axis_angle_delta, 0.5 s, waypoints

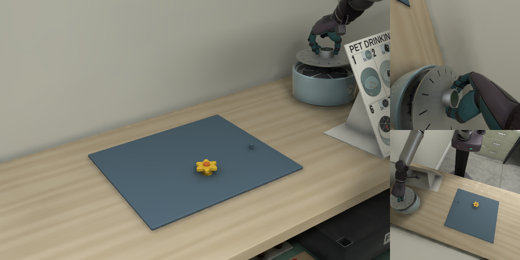R 720 -366 156, 13 -44 -89, 95 30 0, 41, tips 15 18 124, 24 74 126, 6 75 125, -10 43 56, -22 42 51. Base. Camera -167 859 636, 71 -54 -45, -63 -78 -5

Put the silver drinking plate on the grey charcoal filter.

position: 0.0 0.0 -2.5; rotation: 0.82 0.53 -0.21 0.6; gripper: 2.7; thumb: 0.2 2.9 -0.8; index: -0.2 -1.6 -0.3; middle: 0.0 -1.5 -0.5; ring: 0.0 -0.1 0.0; little: 0.1 0.0 0.0
base: 0.0 0.0 0.0
